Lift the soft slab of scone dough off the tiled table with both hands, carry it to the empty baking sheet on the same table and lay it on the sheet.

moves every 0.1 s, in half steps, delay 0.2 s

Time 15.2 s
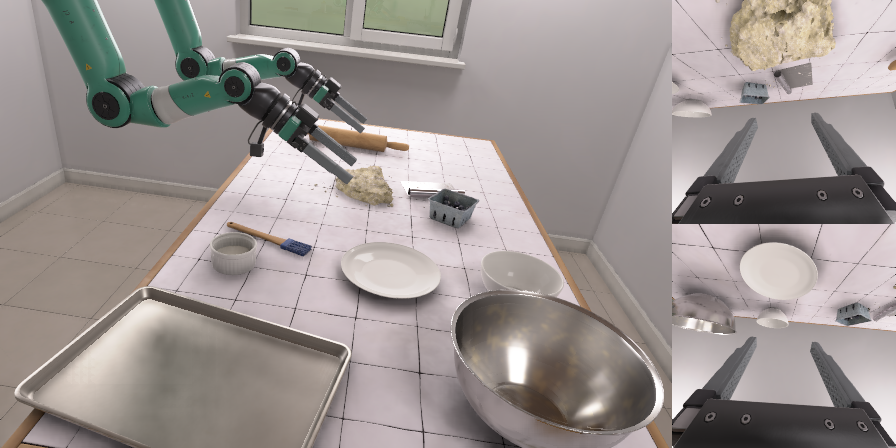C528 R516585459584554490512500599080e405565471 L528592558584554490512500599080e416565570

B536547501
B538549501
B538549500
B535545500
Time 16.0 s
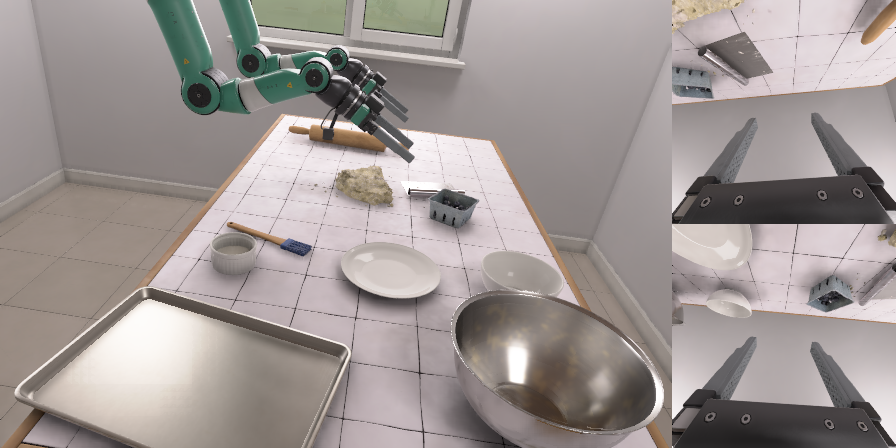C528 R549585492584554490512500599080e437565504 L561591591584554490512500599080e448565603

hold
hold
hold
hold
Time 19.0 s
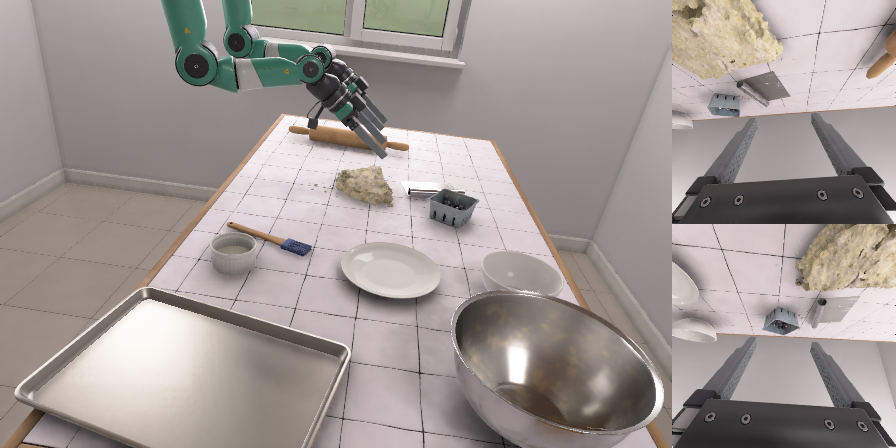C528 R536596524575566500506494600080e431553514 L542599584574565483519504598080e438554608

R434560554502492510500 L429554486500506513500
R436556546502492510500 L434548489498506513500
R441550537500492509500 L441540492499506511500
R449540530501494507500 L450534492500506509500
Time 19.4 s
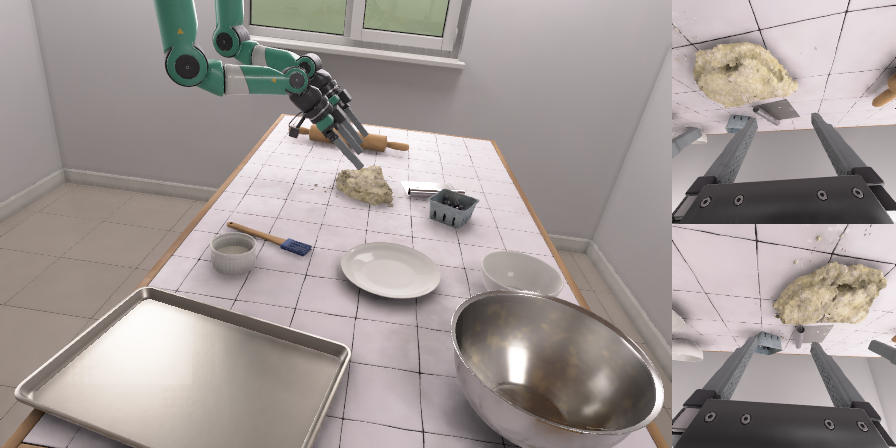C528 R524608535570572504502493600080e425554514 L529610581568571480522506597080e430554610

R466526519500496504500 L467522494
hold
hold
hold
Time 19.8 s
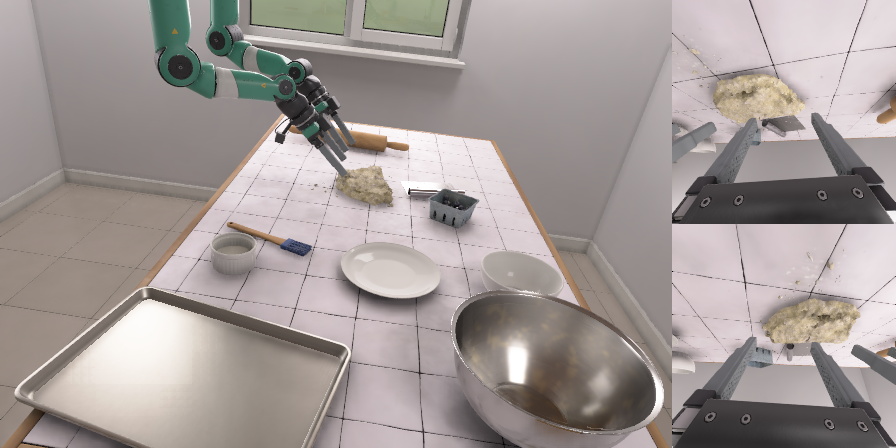C528 R516615540567574506499493600080e421554513 L521615580564574478525507597080e425554612

R524510501501500503500 L523510498501500503500
R547522501500500504500 L545522496502500505500
R563532500499500511500 L562532493503500511500
R557540498498500517500 L557540493506500514500
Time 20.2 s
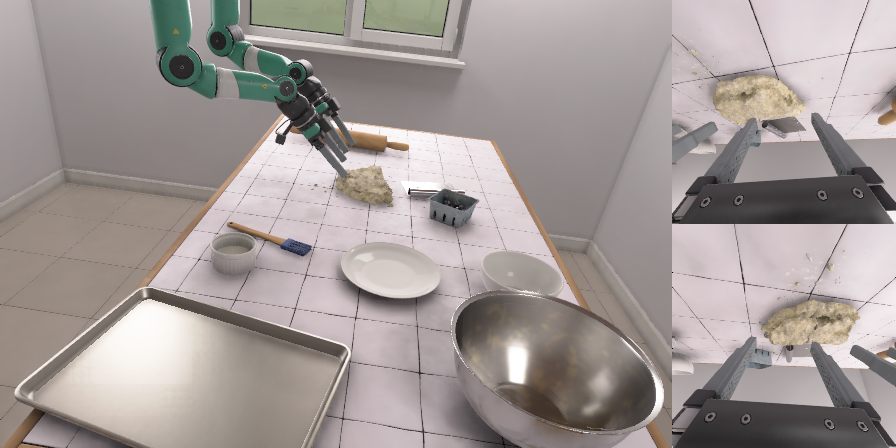C528 R517616540566575506499493600080e421554513 L522616579563575478525507597080e426554611

R547546497499500520500 L547546492507500517500
R535550498497500519500 L532550494505500516500
R521550499499500515500 L520550497504500513500
R511544501 L510546498502500510500
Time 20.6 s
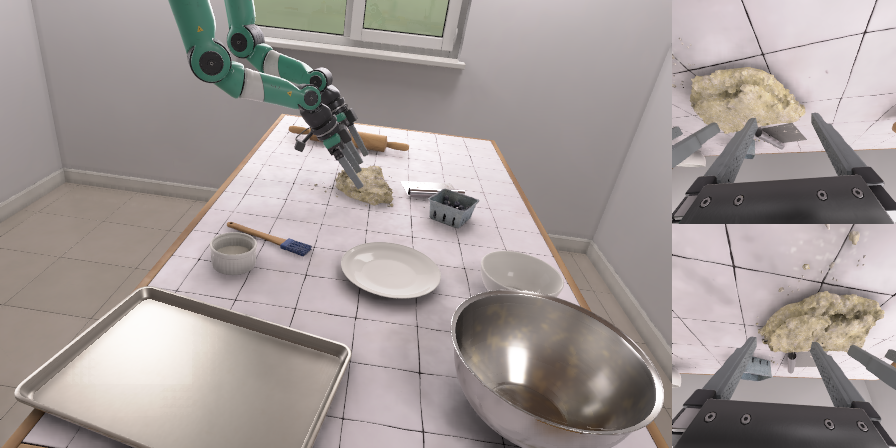C528 R528624540559581506499494600080e436552518 L532624578556580481524506597080e441553607

R503538499500500504500 L503538499502500505500
R498530499 L500530500
R498524499 L497522501
R496518498499500502493 L497518501502500501493
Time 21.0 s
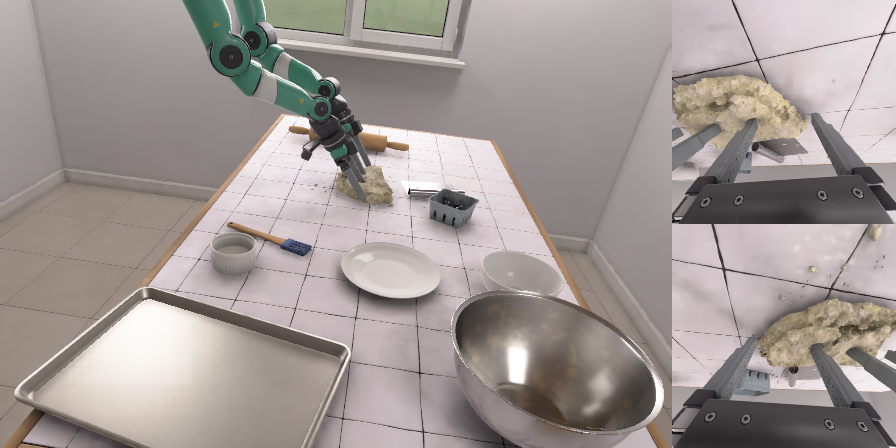C528 R530631540555583506500494600080e446548521 L534631578552583482524506597080e450551604

R496512500 L496512498
R496506503 L496508495
R496504507497500501493 L496504491502500501493
R498502513 L495502488
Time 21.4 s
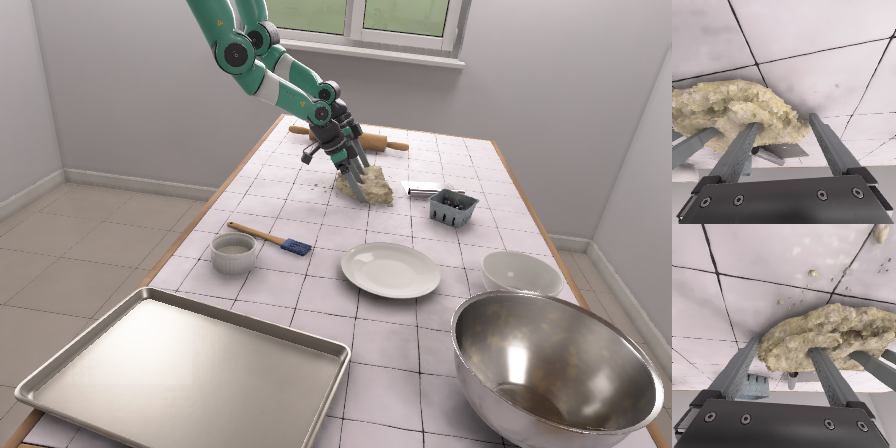C528 R530633540555583507499493600073e448547521 L535633577552583481524507597073e452550604

R499502515497500501493 L497502485504500500493
R498500517 L496502482
R499500515497500501493 L497500485502500501493
R498500513 L495500488
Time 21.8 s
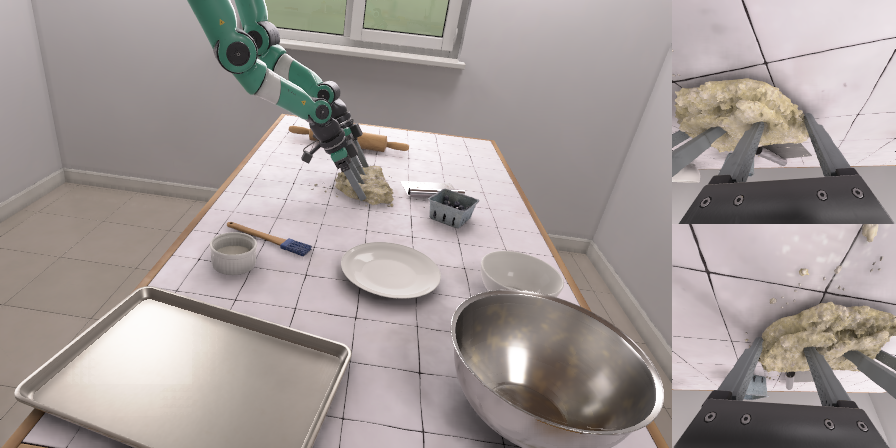C528 R530633542555583506499493600060e449546522 L534633575552583481524507597060e452550603

R500498509499500502493 L496498494500500500493
R500496504
R501496503500500500493 L499498497502500501493
hold
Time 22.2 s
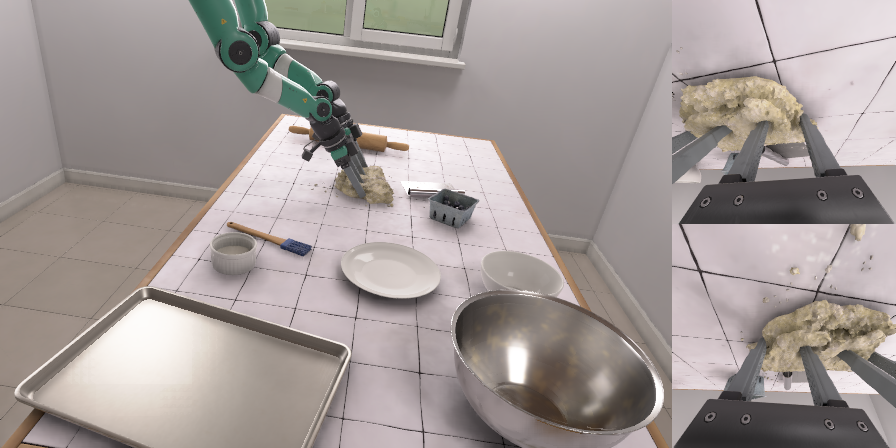C528 R530633544554584505500494600048e450546523 L534633573552584482524506597046e452550602

R499500502500500500493 L500500500500500500493
hold
R499502502500500500493 L500502500500500500493
L500500500
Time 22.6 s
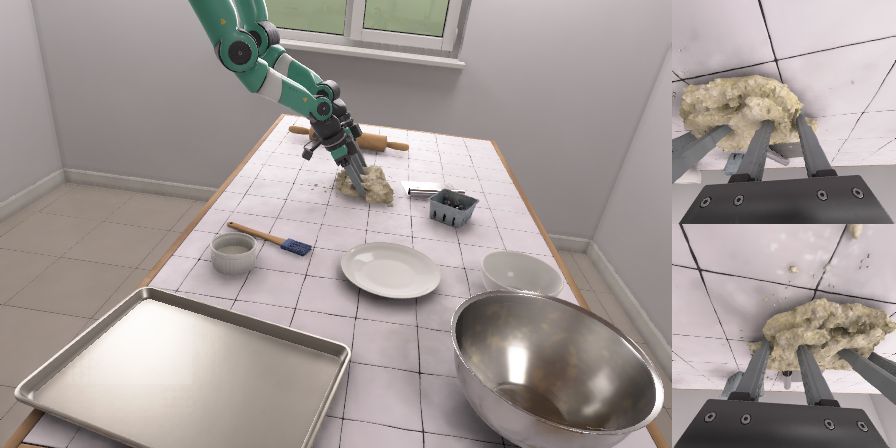C528 R530632544554584505500494600037e449546524 L534632573552584482524506597035e452550602

R500500500500500500493 L500500500500500500493
R500500500
R500502500500500500493 L499502502500500500493
R500502500
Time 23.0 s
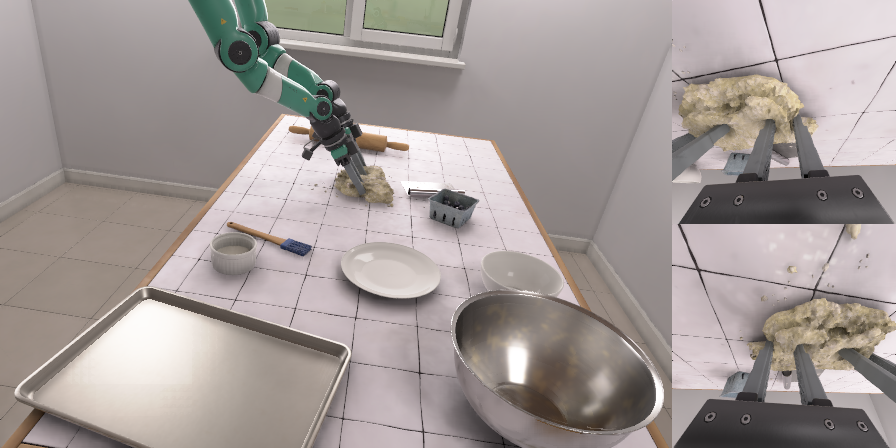C528 R530632545554584505500494600028e449546524 L534632573552584482524506597025e452550602

R500502500499500502493 L499502502502500501493
hold
R498502499500500500493
hold
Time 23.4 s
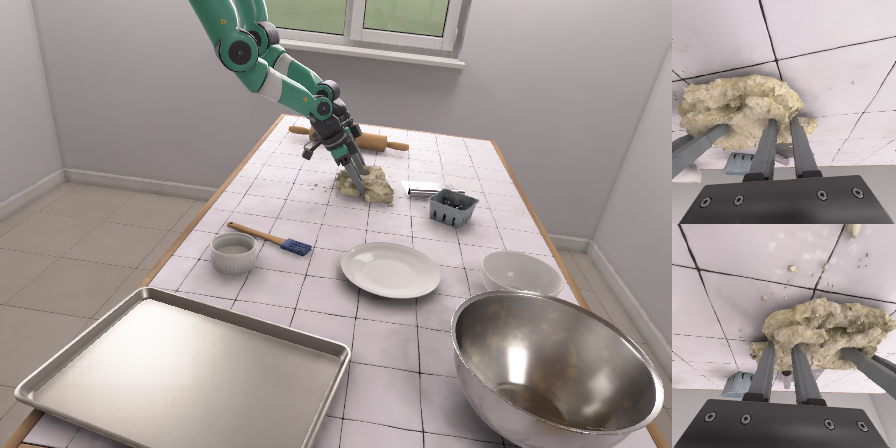C528 R530632545554584505500494600020e449546524 L534632573552584482524506597017e452550602

hold
hold
R501498498498500499500 L502498501499500497500
R501492498 L502490501
R503482499500500496500 L504480500498500495497
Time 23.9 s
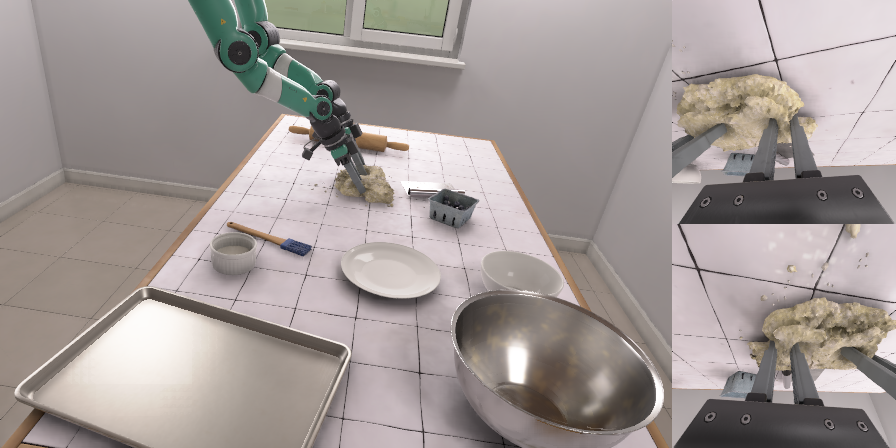C528 R530632545555584505500494600017e449546523 L534632573552584482524506597016e452550602

R504470500500500491500 L507470499497500492500
R507458499501502485500 L510458498496504487500
R510448498500506482500 L514450498495506484497
R510440498501510480497 L519438498492510480500
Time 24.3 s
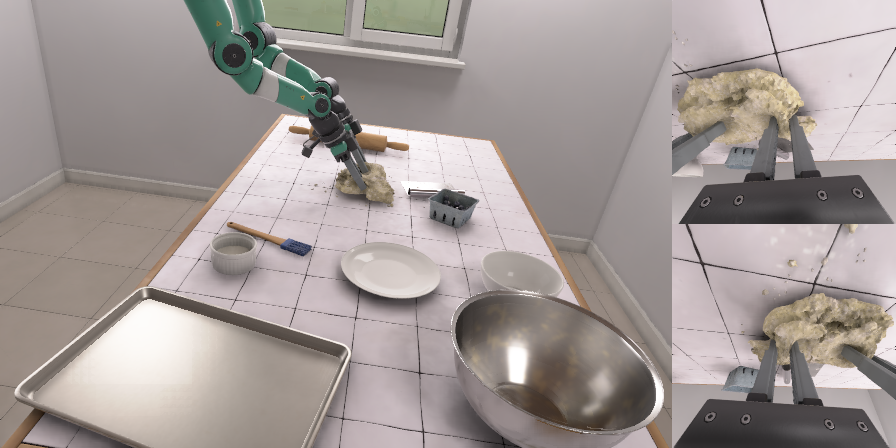C528 R531629544557582505500494600016e447547523 L534629573555582481524506597015e450551603

R510432498500514478500 L523432498491514478497
R504430500500516473500 L521430499490516475500
R498428504500518473497 L518430500490516475497
R493432505500516473500 L511432501489516477500
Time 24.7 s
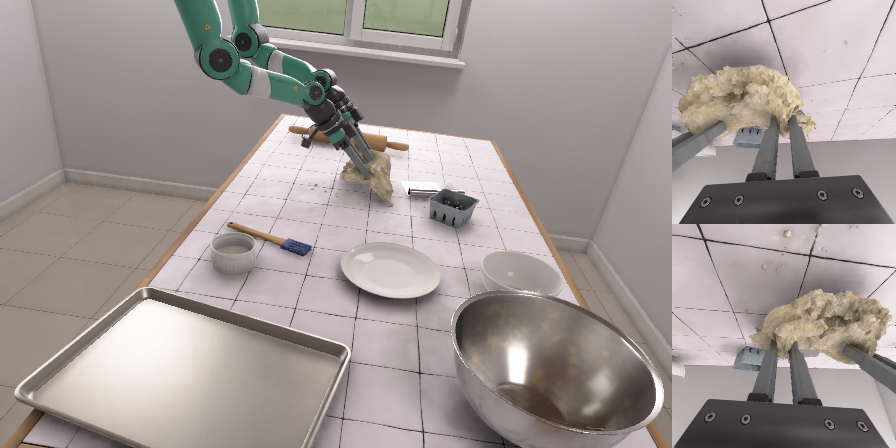C528 R532618544567574501505493600015e439550521 L537618572562574473532507595014e444552605

R492438507499514475497 L505438503490514479497
R490450506499512479500 L500450504491512482500
R490462506498508486497 L498462504494508486497
R494476504500506491500 L499476502496504491500
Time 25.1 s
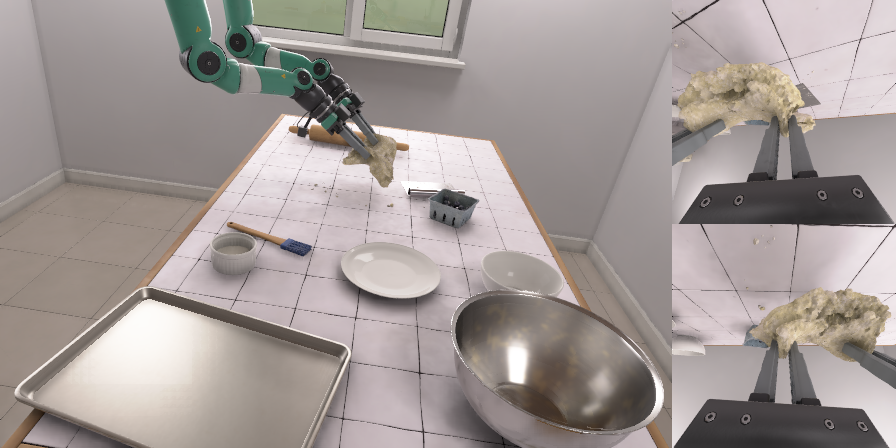C528 R531606545578563494514492599013e432552520 L539606573568563463541508591012e439553608

R499490502500502496497
hold
hold
R501498498
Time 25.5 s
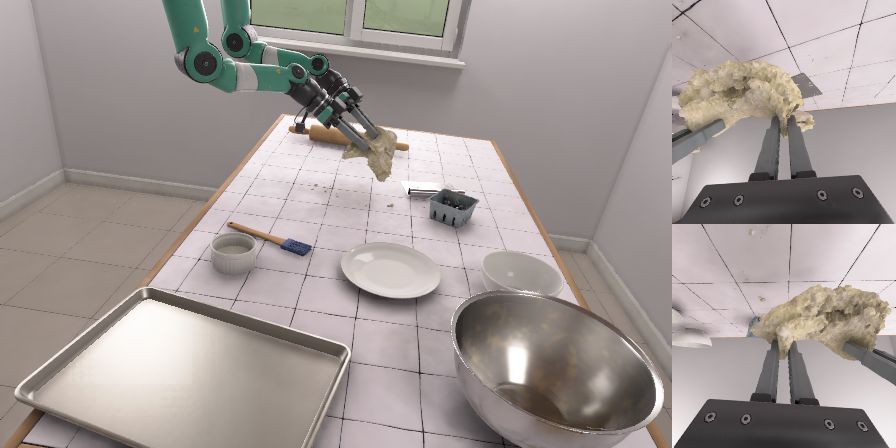C528 R530603546580559492517491598011e430553520 L539603573570559460544508589010e437554609

hold
R500498500498500499497
L500500500500500500497
R500498500
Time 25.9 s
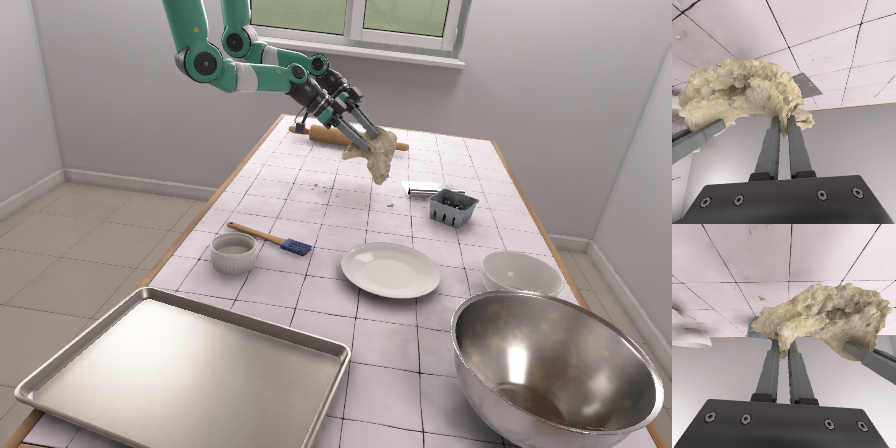C528 R530603546580559492517491598009e430553520 L539603573570559460544508589010e437554609

hold
L502498501
R501500498
hold
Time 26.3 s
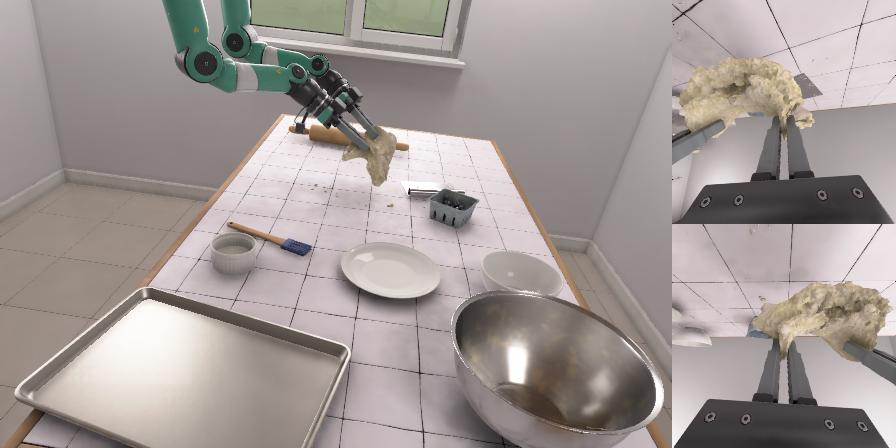C528 R530603546580559491517492598008e430553520 L539603573570559460544508589007e437554609

R499500497
hold
hold
hold
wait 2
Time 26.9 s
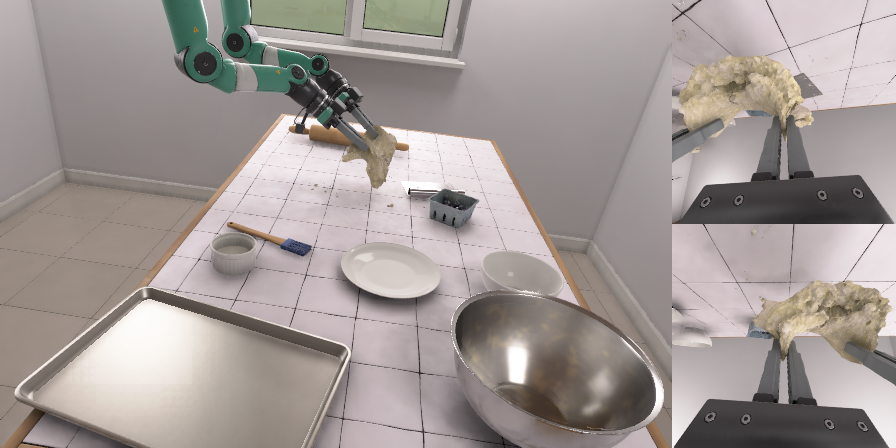C528 R530603545580559491517492598008e430553519 L539603573570559460544508589007e437554609

B500499498
B499495490
B499488475
B498480459
B498474446
B497469437
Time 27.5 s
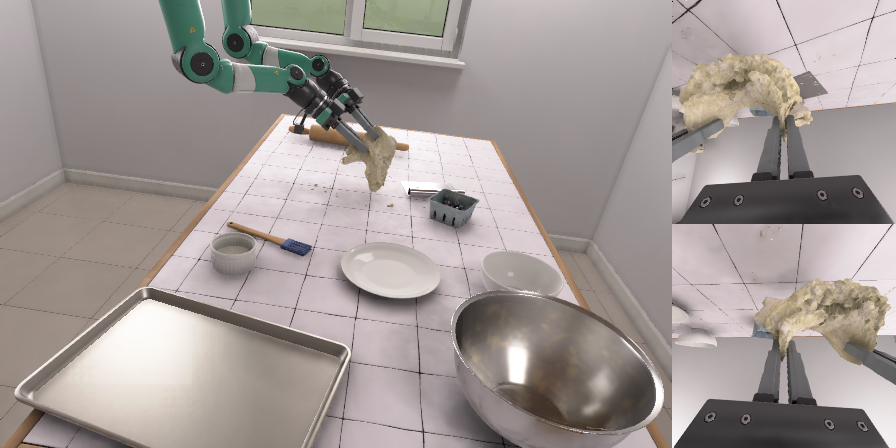C528 R529603540580559489520492598008e428553517 L539603567569559458547508588007e438554606

B496467430
B495465428
B496466429
B497469434
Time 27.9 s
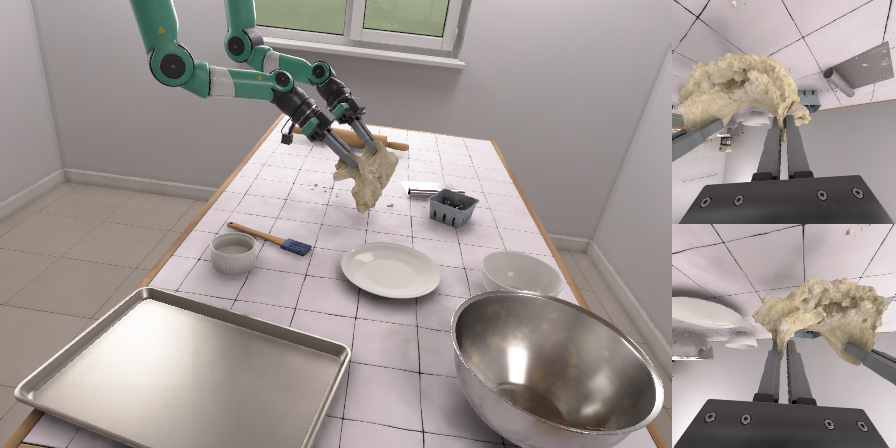C528 R520603509577559475537492593008e417553505 L535603534560559446562508578006e443554591

R502498501500500500497 B497473443
B497479455
B498486469
B500493485
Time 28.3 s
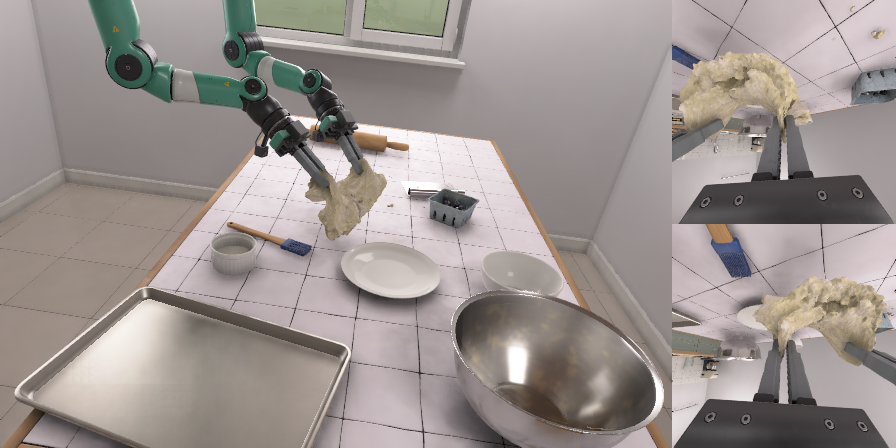C528 R504603477570559460554492583008e402553494 L524603499548559435576508564006e445554573

B502497493
B505497488
R500498500500500500507 L500498500498500499500 B510494475
B515490462
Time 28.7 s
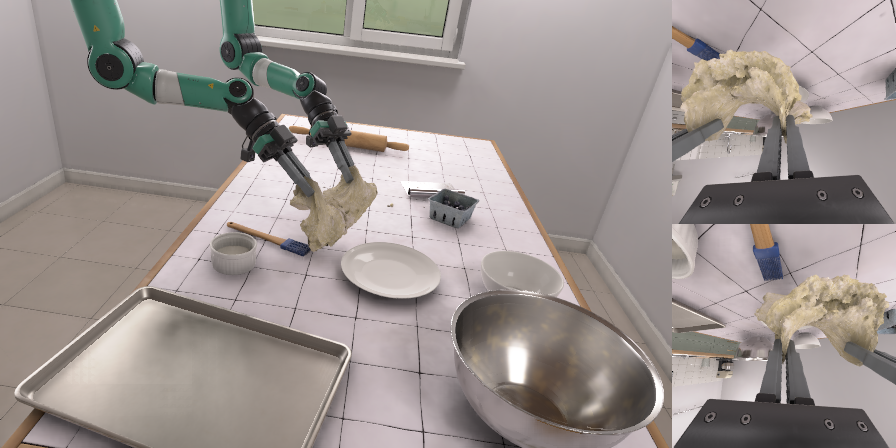C528 R498603469568559456559492580005e398553491 L519603489544559432580508559006e445554567

B519486451
B523483441
B526481434
B527480428
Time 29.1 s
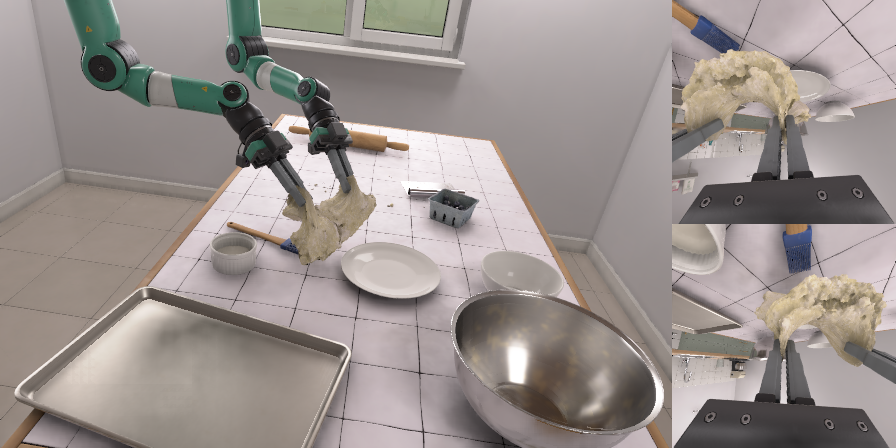C528 R494603454563559449567491573006e396553486 L517603472537559428586508551006e451554558

B528479424
L500498500 B529478422
B530478423
B529479425
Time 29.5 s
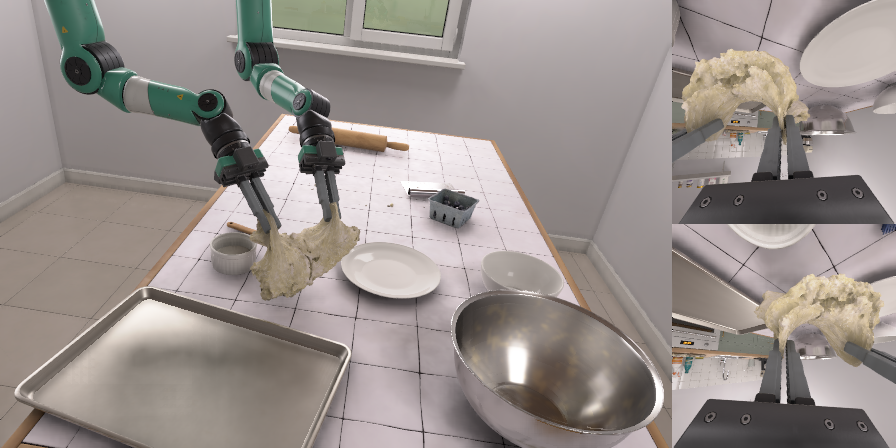C528 R480603424551559438581491558005e391553476 L506603437521559422595508532006e460554535

B527480429
B524482435
B521484444
B518487453
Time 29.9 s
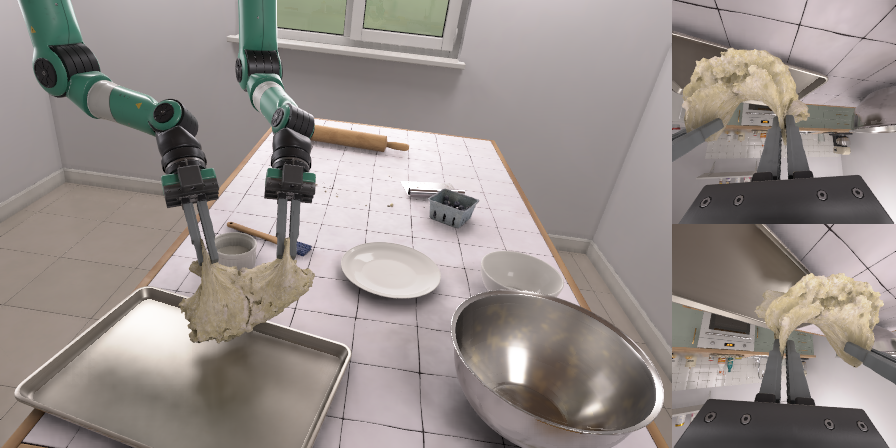C528 R459603396535559428592491538005e384553467 L487603403503559419599508510006e464554509

B514490464
B509494476
B504497489
hold
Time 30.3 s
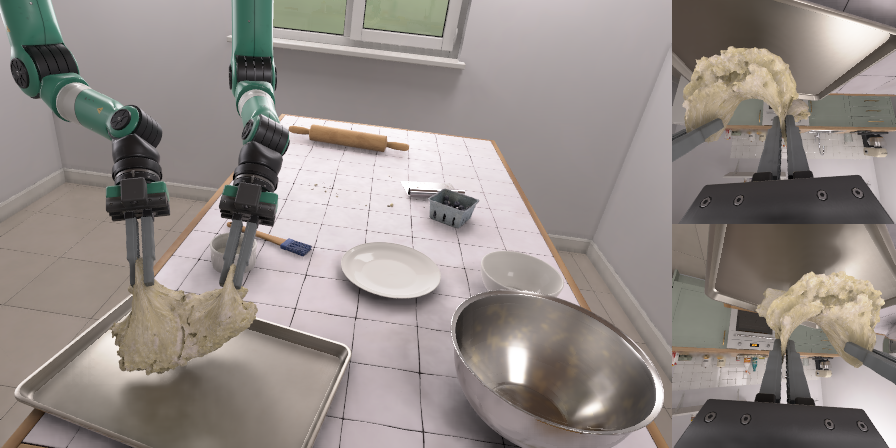C528 R442603381525559423597491524005e378553463 L471603384491559419600508495006e463554492

hold
hold
hold
hold
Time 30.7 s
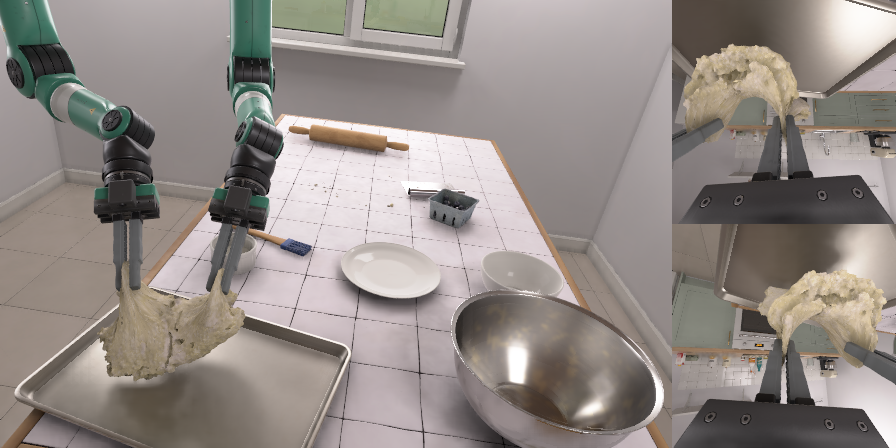C528 R439603380523559423597491522005e377553462 L468603382489559420599508493006e463554490

R500498500
R500504500502502501500 L501504498503502499500
R501520503508506502500 L502520496510506498500
R504540502517508506500 L503540495518508496500
R503560499525510508500 L505560491527510496500
R499572493531508509500 L505572485532508494500
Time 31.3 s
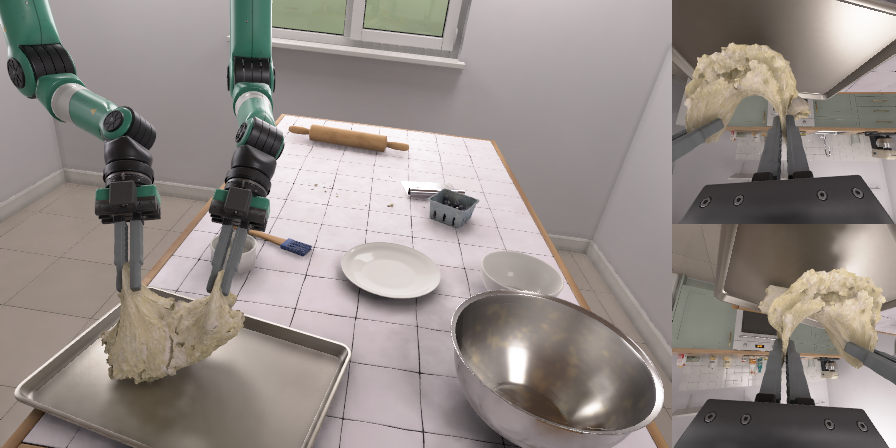C528 R439604380522561424597491521005e378552462 L468604382489560421599508492006e463554489

R495576484534506508500 L506574479534506495500
R491574478532502507500 L506572474532502494500
R488568476529502506500 L508564475528500494500
R484560478524500506500 L510556480522500496500
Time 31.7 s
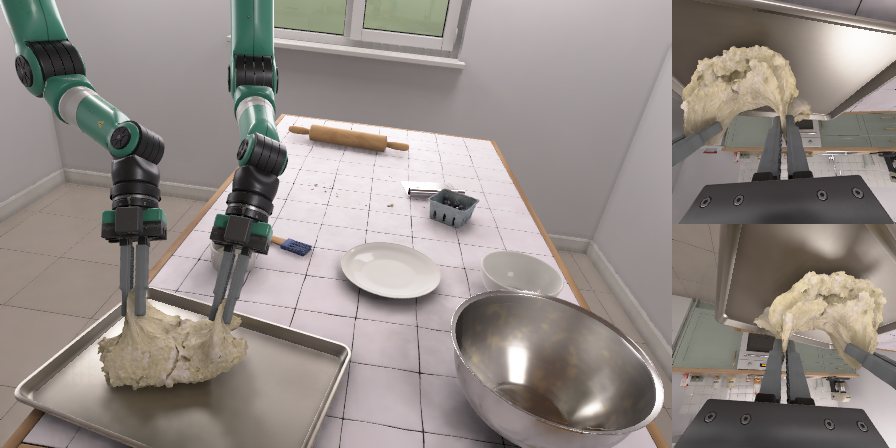C528 R440615379515573434599493515005e386550455 L470616379487574433599507488006e466551477

R482548486516500504500 L512546490517500497500
R483536494510500503500 L511534497
L506522501505500498500
hold
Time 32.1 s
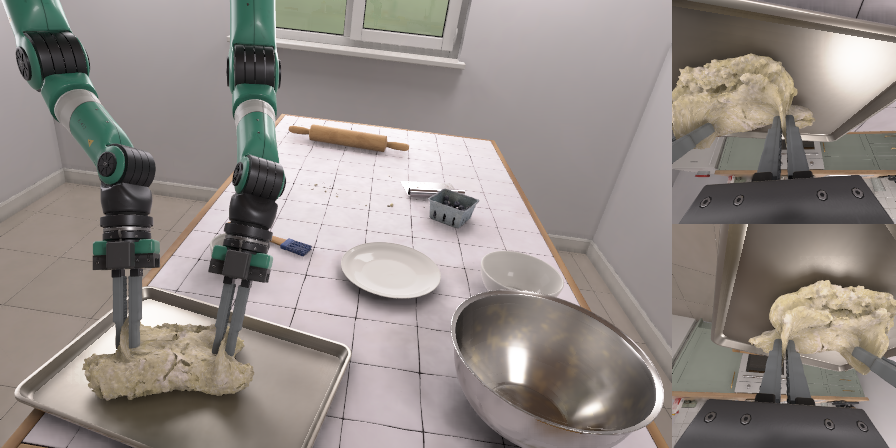C528 R438626375513583445599494513006e392545446 L472626375489583445599506489006e468545462

R496506500
hold
hold
R496506498502500501536 L499504502500500500536
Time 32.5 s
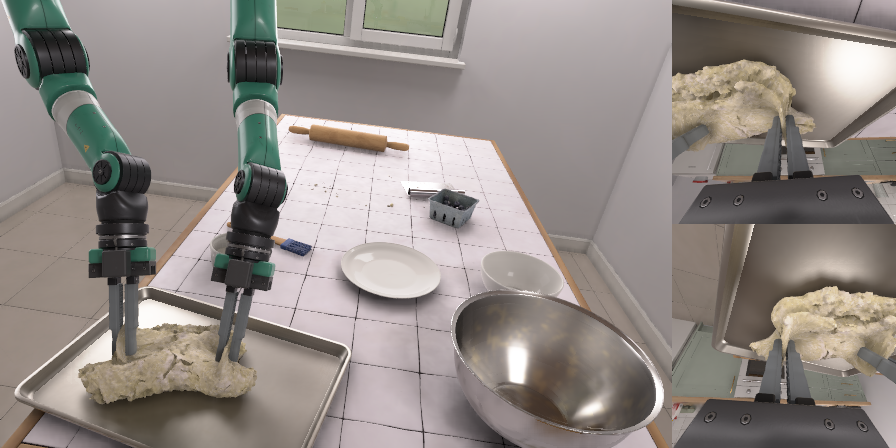C528 R437628375512584446599494513006e393544444 L472628375490584446599505489006e469543458

hold
hold
R497502501
hold
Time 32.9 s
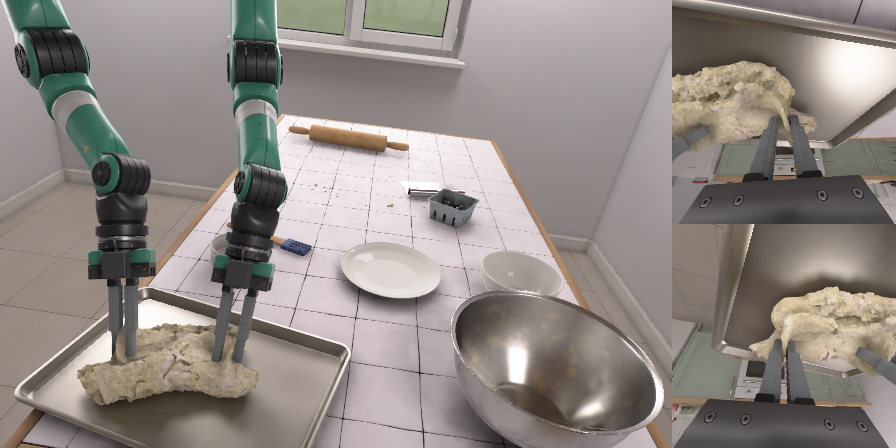C528 R437629375512584447599494513008e393543444 L473629375490584446599505489025e469542458

hold
R497498501 L500500500
R489496499 L509496500
R478494500 L521494499
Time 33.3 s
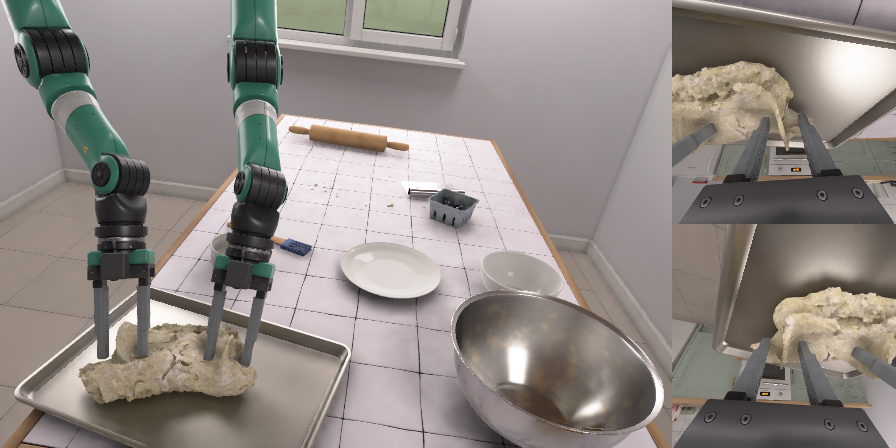C528 R437629375512584447599494513042e393543443 L473629375490584447599505489042e469542458

R467494499 L534494499
R457494501 L543494499
R451496500 L549496500
R448496500497500501500 L549494500
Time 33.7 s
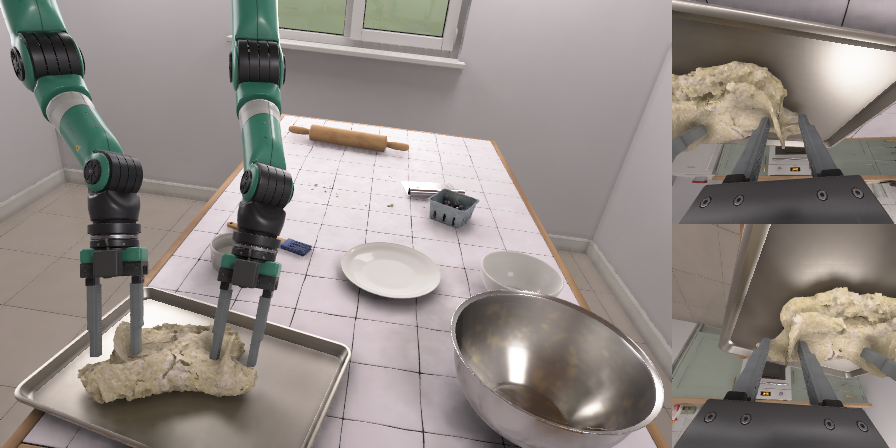C528 R434628375512584447599494513042e390546446 L476628375490584447599505489042e471542458

R451494500 L547492499497500501500
R457486501493500501537 L542482501493500501537
R466470505489502499500 L536468505488500501500
R475452514483502498500 L525450513484498501500
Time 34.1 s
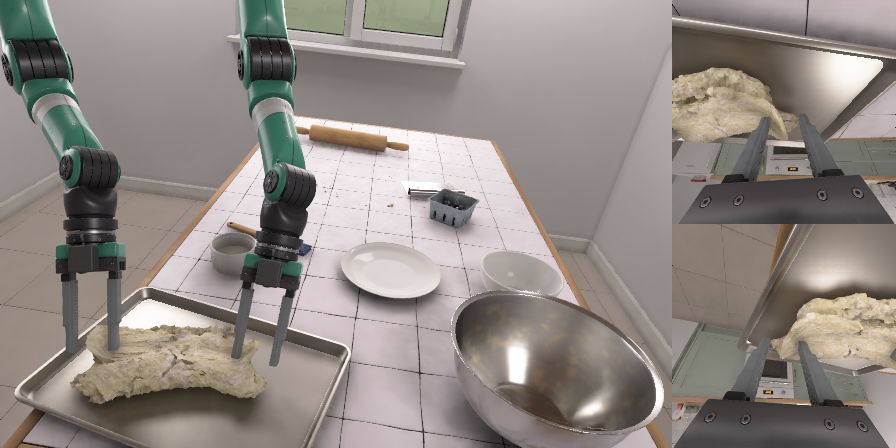C528 R426627375513584447599494514043e382549450 L483627376488584446599506489043e475540456

R485430526473502495500 L512430524473498504500
R495420531465500493500 L502420532465500507500
R503420533462500492500 L493420537461500507500
R509434527466500492500 L490434529466500505500
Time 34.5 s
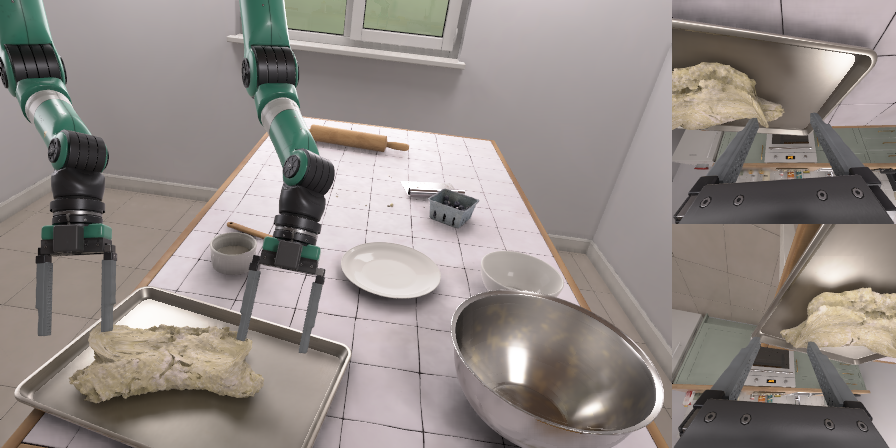C528 R421621376513579441599493514069e375553459 L488621377488579440599506488077e474546467

R508460515 L494460517
R505482507490500497500 L497482505490500502500
hold
R500500500
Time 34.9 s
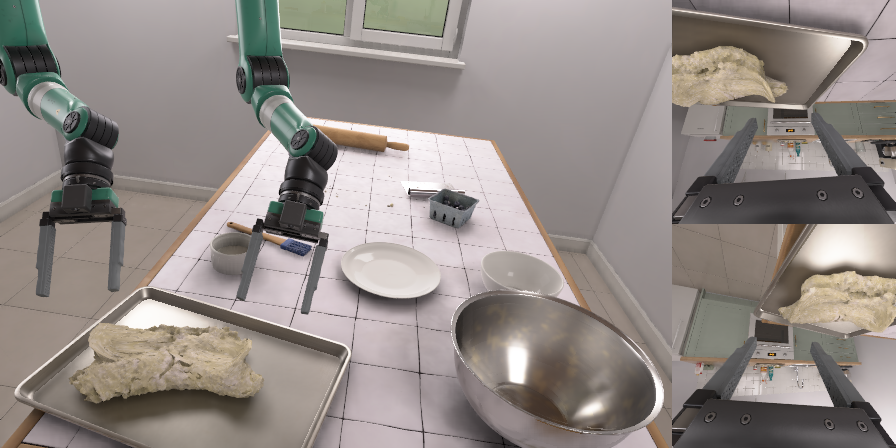C528 R421607382517564425599492515080e367554469 L487607383485564425599508487080e470552482

hold
hold
hold
hold
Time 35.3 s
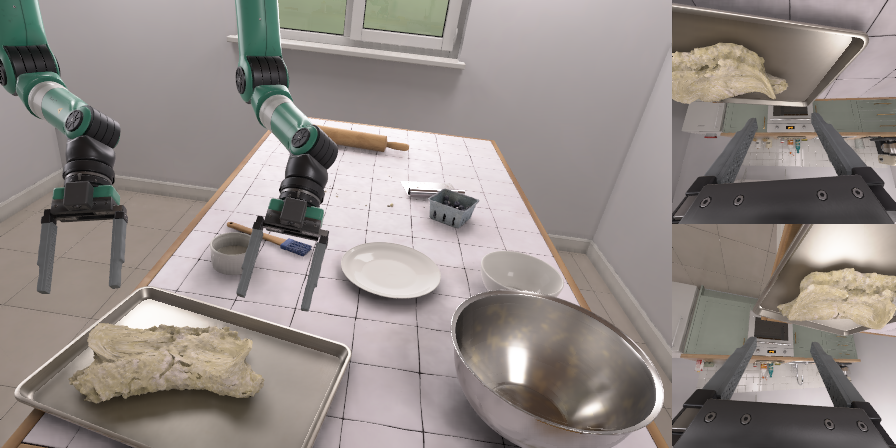C528 R422607382517563424598492515080e367554469 L487606383485563424599508487080e469552482

hold
hold
hold
hold
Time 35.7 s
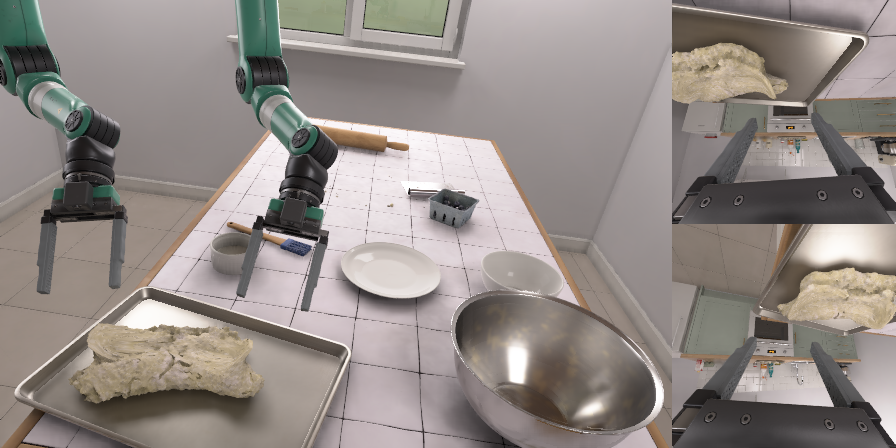C528 R422607382517563424599492515080e367554469 L487607383485563424599508487080e469552482

hold
hold
hold
hold
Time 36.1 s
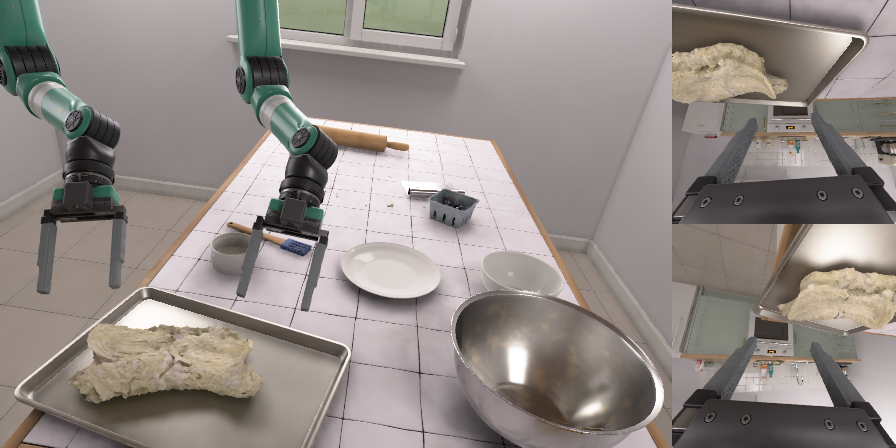C528 R422607382517563424599492515080e367554469 L487607383485563424599508487080e469552482

done
